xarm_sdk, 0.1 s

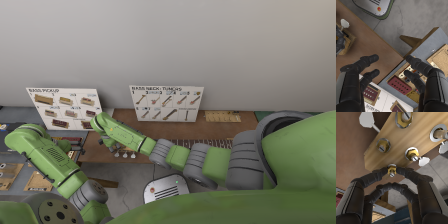R 403 238 64, -9 18 -98, -88 -47 -1, 15, tips 18 -15 146, 18 16 146, -18 6 143, -18 -6 143. L 386 411 134, 0 0 -100, -39 92 0, 55, tips 19 36 147, 18 -36 147, -18 -36 147, -18 35 147. Base. Head -16 57. Camera 100 -17 791, 52 -15 -84, -28 -96 0
right.set_servo_cartesian([403.2, 238.3, 63.5, -179.7, 11.8, -62.1])
right.set_gripper_position(101)
right.move_thumb(18.4, -15.3, 146.0)
right.move_index(18.4, 15.6, 145.9)
right.move_middle(-18.4, 5.8, 142.9)
right.move_ring(-18.4, -6.3, 142.8)
left.set_servo_cartesian([385.9, 411.4, 134.3, -179.8, -0.2, -157.0])
left.set_gripper_position(373)
left.move_thumb(18.5, 35.7, 147.0)
left.move_index(18.4, -35.6, 146.7)
left.move_middle(-18.4, -35.8, 146.8)
left.move_ring(-18.4, 35.3, 146.9)
base.move(0.0, 0.0, 0.0)
head.move(-16.0, 57.0)

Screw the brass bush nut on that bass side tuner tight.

right.set_servo_cartesian([410.9, 240.9, 63.8, -179.8, 11.8, -89.6])
right.set_gripper_position(4)
right.move_thumb(18.3, -4.8, 142.1)
right.move_index(18.4, -0.4, 139.9)
right.move_middle(-18.4, -0.5, 140.3)
right.move_ring(-18.4, 0.0, 140.2)
left.set_servo_cartesian([385.7, 411.7, 134.2, -179.7, -0.1, -157.0])
left.set_gripper_position(372)
left.move_index(18.4, -35.2, 146.3)
left.move_middle(-18.4, -35.8, 146.9)
left.move_ring(-18.4, 35.2, 147.0)
base.move(0.0, -0.1, 0.0)
